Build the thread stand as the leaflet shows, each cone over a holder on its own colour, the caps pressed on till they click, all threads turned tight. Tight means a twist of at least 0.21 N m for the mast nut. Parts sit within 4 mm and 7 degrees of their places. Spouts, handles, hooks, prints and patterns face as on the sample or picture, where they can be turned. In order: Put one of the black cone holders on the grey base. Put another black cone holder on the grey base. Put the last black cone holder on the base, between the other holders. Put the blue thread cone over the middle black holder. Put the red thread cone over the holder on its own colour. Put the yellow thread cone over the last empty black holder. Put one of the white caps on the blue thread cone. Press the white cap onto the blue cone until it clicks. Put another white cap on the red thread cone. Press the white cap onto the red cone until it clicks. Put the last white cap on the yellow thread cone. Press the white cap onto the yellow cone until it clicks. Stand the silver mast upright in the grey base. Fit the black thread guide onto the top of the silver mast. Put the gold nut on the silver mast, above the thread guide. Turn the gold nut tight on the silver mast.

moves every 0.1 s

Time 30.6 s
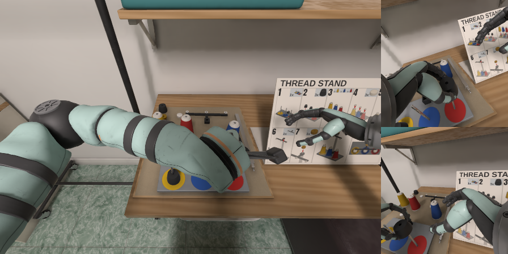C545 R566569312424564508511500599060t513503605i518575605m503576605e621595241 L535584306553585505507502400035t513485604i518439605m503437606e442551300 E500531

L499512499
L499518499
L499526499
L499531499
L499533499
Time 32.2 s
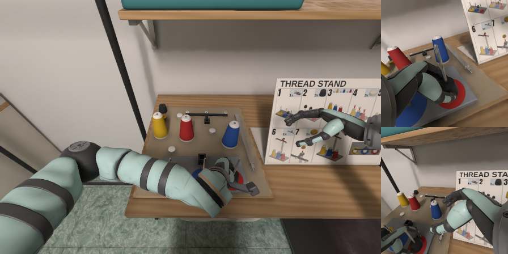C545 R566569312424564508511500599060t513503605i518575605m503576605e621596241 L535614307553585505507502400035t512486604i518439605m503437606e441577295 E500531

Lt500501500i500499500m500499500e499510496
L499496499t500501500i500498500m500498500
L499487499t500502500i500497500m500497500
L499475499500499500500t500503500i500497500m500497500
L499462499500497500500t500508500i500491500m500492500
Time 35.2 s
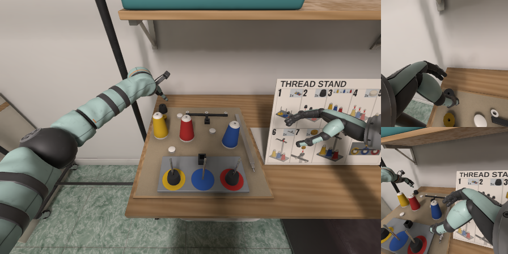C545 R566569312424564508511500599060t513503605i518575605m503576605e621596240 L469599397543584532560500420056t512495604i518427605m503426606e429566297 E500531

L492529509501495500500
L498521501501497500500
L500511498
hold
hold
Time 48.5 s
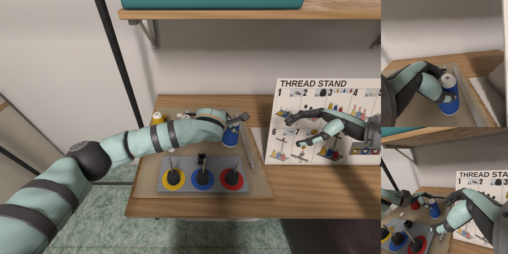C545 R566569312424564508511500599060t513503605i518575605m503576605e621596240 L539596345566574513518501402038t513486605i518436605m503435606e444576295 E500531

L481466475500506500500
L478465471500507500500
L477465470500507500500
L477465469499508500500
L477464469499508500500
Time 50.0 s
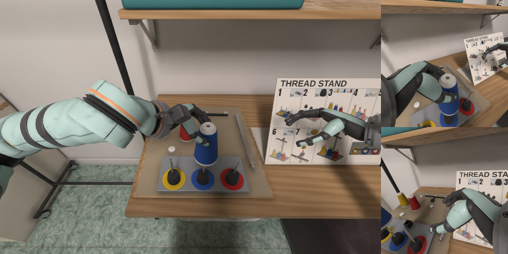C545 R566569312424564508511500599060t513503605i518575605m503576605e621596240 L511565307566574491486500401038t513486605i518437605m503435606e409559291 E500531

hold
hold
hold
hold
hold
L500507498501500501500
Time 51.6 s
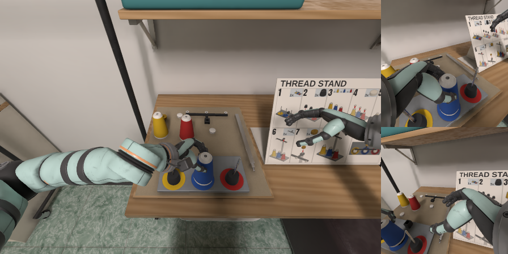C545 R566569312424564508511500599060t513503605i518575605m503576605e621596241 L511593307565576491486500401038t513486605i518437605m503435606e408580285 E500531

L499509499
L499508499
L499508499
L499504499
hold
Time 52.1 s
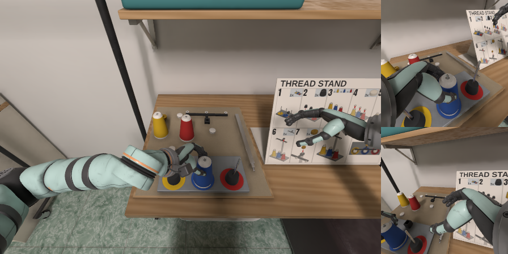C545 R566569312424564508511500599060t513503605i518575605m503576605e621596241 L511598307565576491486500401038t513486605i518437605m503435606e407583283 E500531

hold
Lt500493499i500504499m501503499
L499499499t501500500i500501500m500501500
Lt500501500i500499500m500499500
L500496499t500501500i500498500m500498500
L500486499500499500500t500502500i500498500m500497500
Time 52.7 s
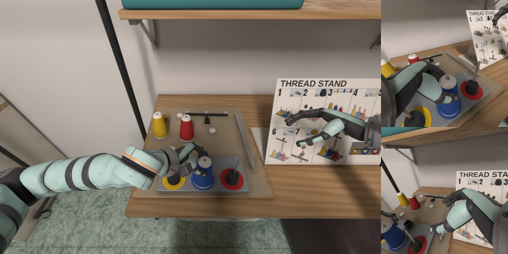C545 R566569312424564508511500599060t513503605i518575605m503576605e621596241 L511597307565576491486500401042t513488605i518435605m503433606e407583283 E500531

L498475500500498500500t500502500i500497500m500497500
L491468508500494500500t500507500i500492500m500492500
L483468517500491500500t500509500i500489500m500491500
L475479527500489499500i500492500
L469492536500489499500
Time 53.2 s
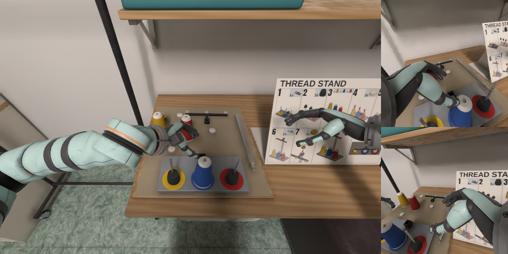C545 R566569312424564508511500599060t513503605i518575605m503576605e621596241 L503584317566575500501500400061t513497605i518424606m503424606e404573286 E500531

L469499541500489499500
L473501544501489500500
L483503547501489500500
L494503549500488499500
L503504548501488499500
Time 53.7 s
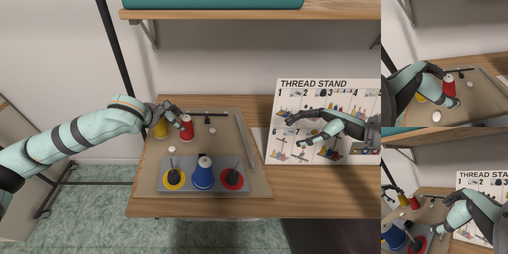C545 R566569312424564508511500599060t513503605i518575605m503576605e621596241 L494586343565574514521499402062t513498605i518424606m503423606e403573285 E500531

L509506544501490500500
L510509532501492500500
L507511518501494500500
L503507507501496500500
hold
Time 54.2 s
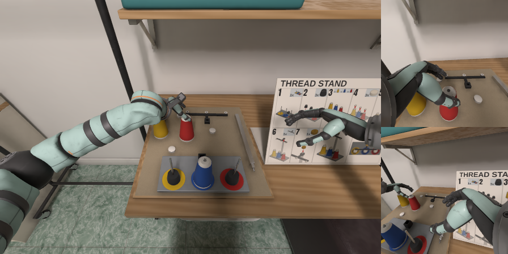C545 R566569312424564508511500599060t513503605i518575605m503576605e621596240 L497590356563574521532500405062t513498605i518424606m503423606e413576289 E500531

hold
hold
hold
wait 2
L499506499t500496500i500504500m500505500
L499513499
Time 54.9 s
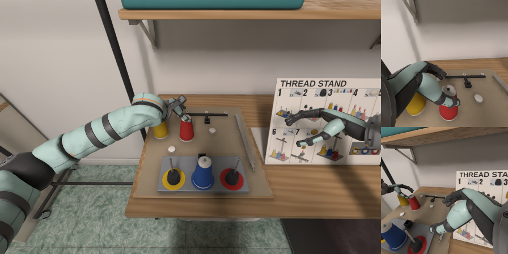C545 R566569312424564508511500599060t513503605i518575605m503576605e621596240 L497593356563574522532500405058t513496605i518426606m503425606e413577289 E500531

L499516499t500496500i500504500m500505500
L499517499t500496500i500503500m500503500
L500515498
L500512498t500499500
L499506499t500498500i500501500m500502500
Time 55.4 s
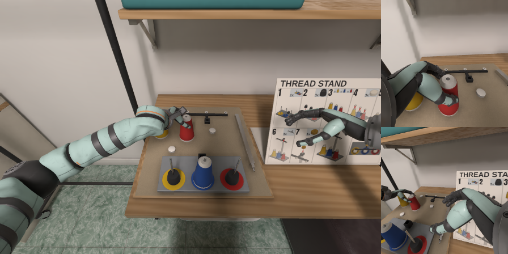C545 R566569312424564508511500599060t513503605i518575605m503576605e621596240 L497600356563574522532500405051t513492605i518429606m503429606e414582287 E500531

Lt500493499i500505499m500503499
L499499499t500499500i500501500m500501500
Li500499500m500499500
Lt499498500i500503500m500503500
Lt500495500i500505500m500505500
Li500505500m500505500
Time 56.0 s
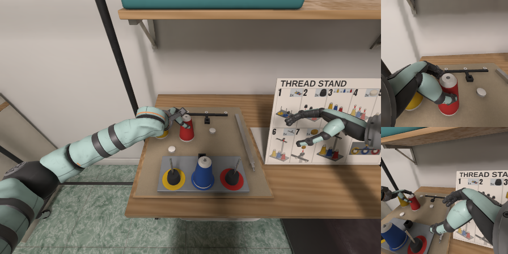C545 R566569312424564508511500599060t513503605i518575605m503576605e621596240 L497601356563574522532500405042t513488605i518434605m503433605e414583287 E500531

Lt500500499i500501500m500502500
Lt500495500i500502500
Lt500490499i500506499m500503499
L499496499t501486498i500508499m500504499
L499488499500501500500
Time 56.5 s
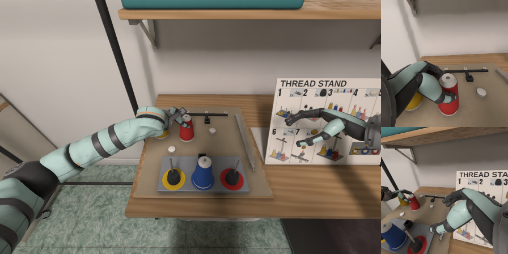C545 R566569312424564508511500599060t513503605i518575605m503576605e621596240 L497601356563574522532500405039t513486604i518436605m503434605e414582287 E500531

L500477498m500506499
L503466493500503500500t501491499m500505499e499480507
L508460487500506500500t501490499e499476508
L515462478500507500500t501489498i499508499m501506499e503481508
L522468470500507500500t501486498e507486508
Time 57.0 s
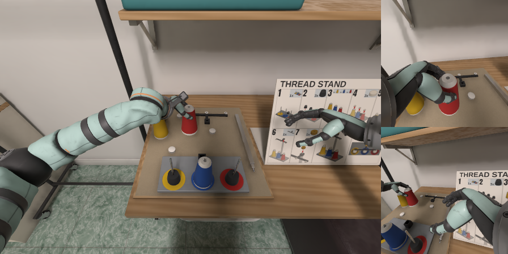C545 R566569312424564508511500599060t513503605i518575605m503576605e621596240 L501585351564575517525500403038t513486605i518436605m503435605e413573290 E500531

L525473466500506499500i500508499e510488508
L526476464500506499500
L526477464500507500500
L527477464500507500500
L527477463500507500500
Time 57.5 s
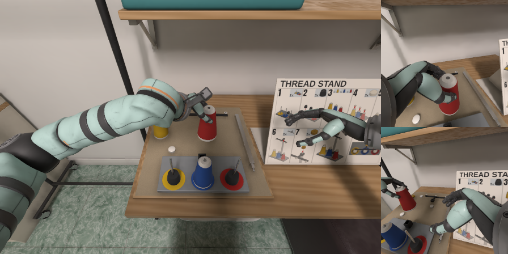C545 R566569312424564508511500599060t513503605i518575605m503576605e621596240 L514573333566574510515501401038t513486605i518436605m504435606e421566295 E500531

L526477464500507500500
L525478465500507500500
L525480465499507500500
L524485466499506500500
L522491469500505500500
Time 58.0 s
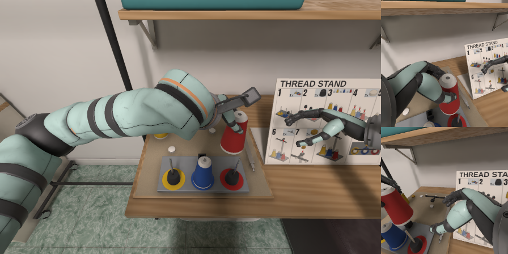C545 R566569312424564508511500599060t513503605i518575605m503576605e621596240 L530562312567575501501500400038t513486605i518436605m504435606e433557299 E500531

L514502479500504499500
L506510490500504499500
L501508496
hold
hold
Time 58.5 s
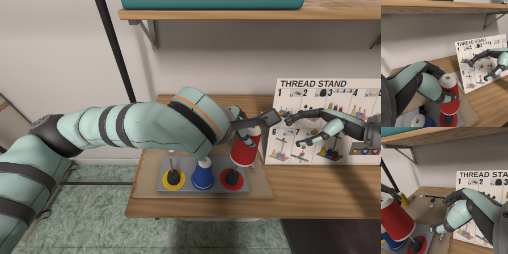C545 R566569312424564508511500599060t513503605i518575605m503576605e621596240 L535565306567574498496500400038t513486605i518436605m504435606e436559299 E500531

hold
hold
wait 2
L498506499500500502500
L499515499500500503500
L499523499
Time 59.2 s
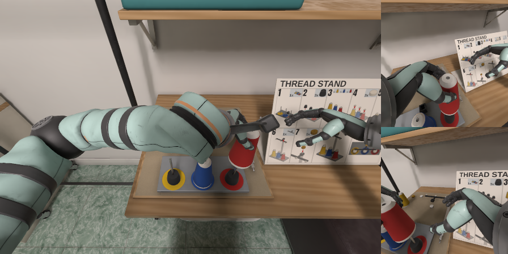C545 R566569312424564508511500599060t513503605i518575605m503576605e621596241 L535569307565576497496500400038t513486605i518436605m504435606e436560299 E500531

L499529499t502486497i499509498
L499532499
L499532499
L499529498
L499526498
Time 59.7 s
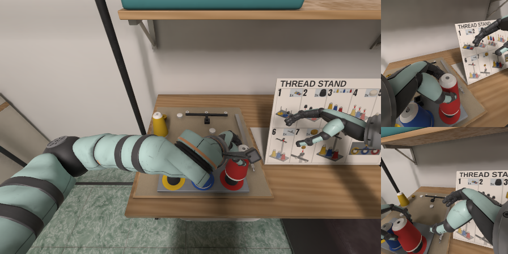C545 R566569312424564508511500599060t513503605i518575605m503576605e621596240 L535586306565576497496500400038t513486604i518437605m504435606e435574296 E500531

L499520499
L498513499
L498510499
L499509499
L499508499
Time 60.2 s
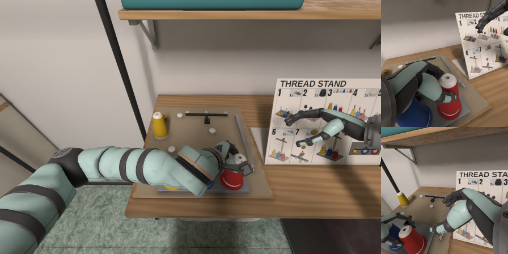C545 R566569312424564508511500599060t513503605i518575605m503576605e621596241 L535595307565576497496500400038t513486604i518437605m504435606e433580293 E500531

L499508499
L499504499
hold
L499498499
hold
Lt501489499i500506499m500504499
Lt500496500i500502500m500501500
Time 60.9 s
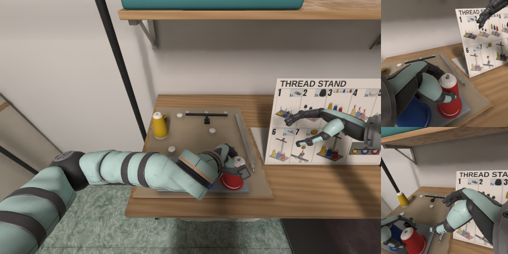C545 R566569312424564508511500599060t513503605i518575605m503576605e621596241 L535598307565576497496500400038t513486604i518437605m504435606e433582293 E500531

L499498499500499500500t500501500i500499500m500499500
Lt500501500
L499497499500501500500t500501500i500498500m500498500
L499488499t500502500i500498500m500497500
L498477500500501500500t500505500i500494500m500494500
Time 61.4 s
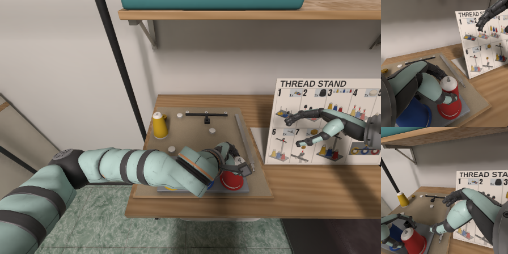C545 R566569312424564508511500599060t513503605i518575605m503576605e621596241 L535595307565576497496500400044t513489605i518434605m504432606e433581293 E500531

L491470505500503499500t500510500i500489500m500490500e490479506
L483469512500505498500m500492500
L472479521500505497500
L464491528500506497500
L460498531500506497500
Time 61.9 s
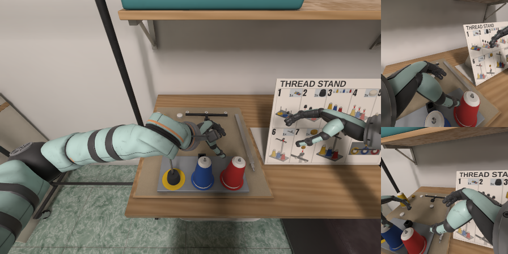C545 R566569312424564508511500599060t513503605i518575605m503576605e621596241 L522585317567573491486500401063t513498605i518423605m503423606e420573293 E500531

L460501532500506497500
L461503532500505497500
L461504531500505497500
L460504531499506497500
L461503531499506498500
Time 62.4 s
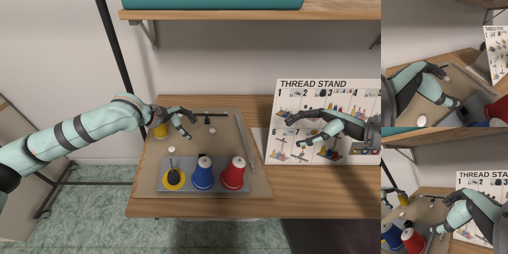C545 R566569312424564508511500599060t513503605i518575605m503576605e621596241 L500587335570569482476499403063t513498605i518423605m503423606e402572284 E500531

L461503532500505498500
L461504531500505498500
L461504531500506497500
L462503530500506497500
L464503528500505498500
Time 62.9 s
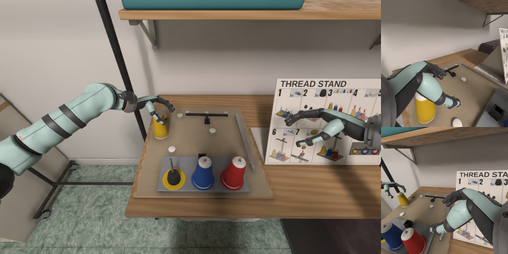C545 R566569312424564508511500599060t513503605i518575605m503576605e621596240 L479589353571566474466500406063t513498605i518423605m503423606e398573282 E500531

L467503526500505499500
L475502519500504499500
L484501512500502499500
L492499505
L497498501
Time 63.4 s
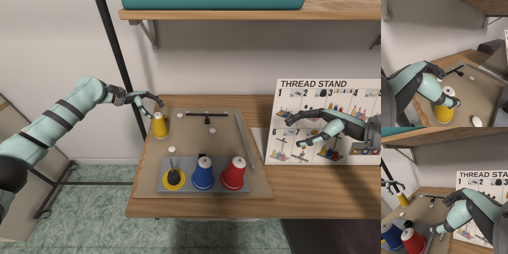C545 R566569312424564508511500599060t513503605i518575605m503576605e621596240 L469591361571564470461500408063t513498605i518423605m503423606e403574284 E500531

hold
hold
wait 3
L500506498500501500500t499496500i500505500m500505500
L500513498
L501516498t500496500i500505500m500505500
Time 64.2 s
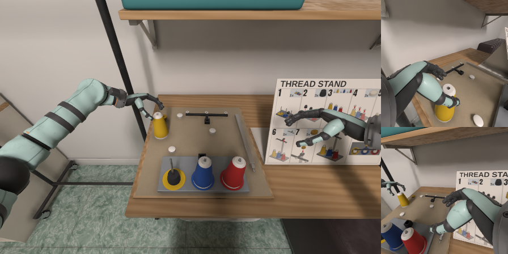C545 R566569312424564508511500599060t513503605i518575605m503576605e621596240 L469593361570564470460500408059t513497605i518426605m504425606e403575284 E500531

L500517498t500496500m500503500
L500515498t500498500i500502500m500501499
L500512498t500493500i500505500m500503499
L500507498t500500499i500501500m500501500
Lt500495500i500503500m500502500
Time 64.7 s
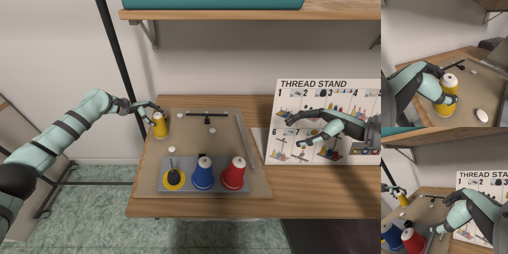C545 R566569312424564508511500599060t513503605i518575605m503576605e621596240 L470601360570564469460500408047t513491605i518432605m504430605e405579283 E500531

Lt500501500i500498500m500499500
hold
Lt500498500i500503500m500503500
Lt500495500i500505500m500505500
Li500505500
Lt500495500i500504500m500505500
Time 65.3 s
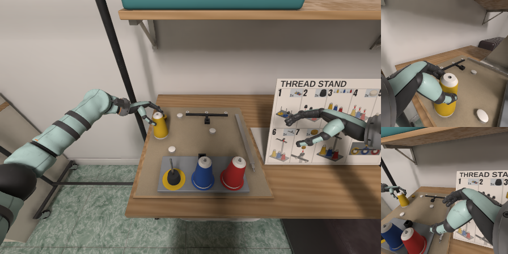C545 R566569312424564508511500599060t513503605i518575605m503576605e621596240 L470602360570564470460500408040t513487605i518435605m504434605e405579283 E500531

L500498499t500497500i500502500m500501500
Lt500492499i500505499m500502499
L500497498t501486498i499507499m500503499
L501488494500501500500i499508499m500504499
L503478488500502500500t501486497i499509498m500506499
L507470478500503500500
L510466468500505500500
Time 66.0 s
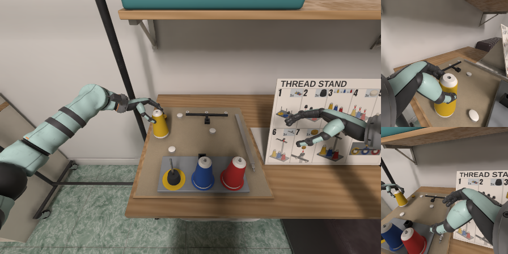C545 R566569312424564508511500599060t513503605i518575605m503576605e621596240 L472594355569564468458500409038t512486604i517437605m503435605e401576282 E500531

L512465462500506500500t501486498i500509499
L513465461500505499500
L513465460500505499500
L513465460500506500500
L514465460499506500500
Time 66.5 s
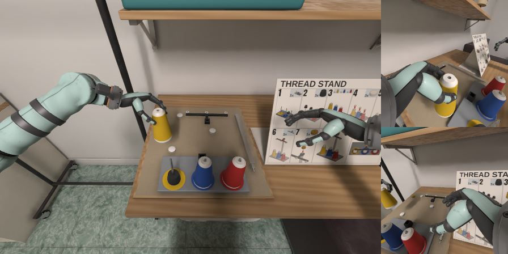C545 R566569312424564508511500599060t513503605i518575605m503576605e621596240 L478576334566565462450501414038t512486604i518437605m503435605e391568277 E500531

L514465461499506499500
L513466460500506499500
L513469459500506500500
L513480460500506500500
L512493464499505499500
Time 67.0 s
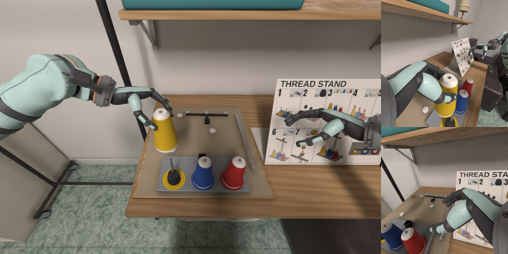C545 R566569312424564508511500599060t513503605i518575605m503576605e621596241 L486561313562565456441500419038t512486604i518437605m503435605e387559275 E500531

L507506478499504499500
L502514492500503500500
L500511498
hold
hold
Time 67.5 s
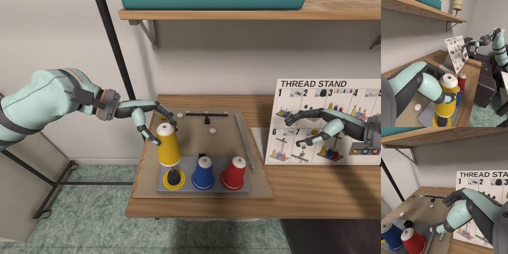C545 R566569312424564508511500599060t513503605i518575605m503576605e621596240 L488565307560565453438500422038t512486604i518437605m503435605e387562274 E500531

hold
hold
hold
hold
L500507499
L500516499
